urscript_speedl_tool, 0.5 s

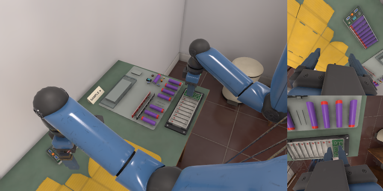R 192 666 629, 0 100 0, 38 0 92, 22. L -219 569 298, 0 100 0, 2 0 100, 94. Camera 717, -2 74 67, 100 3 0

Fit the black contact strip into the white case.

speedl(in_tool([0.184, -0.129, -0.004, 0.00, 0.00, -1.56]), a=5) # right
rq_move(230) # right
speedl(in_tool([0.000, 0.000, 0.000, 0.00, 0.00, 0.00]), a=5) # left
rq_move(0) # left
